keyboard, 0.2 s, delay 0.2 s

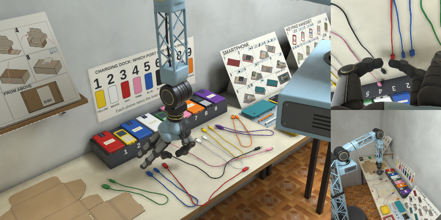R -29 764 1022, -9 99 8, -95 -6 -31, 12, tips 0 -19 158, 30 125 157, 0 17 160, -30 124 157. Base. Camera 822, -4 48 88, 100 8 0

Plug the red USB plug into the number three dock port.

> a7 w2 q2 x1
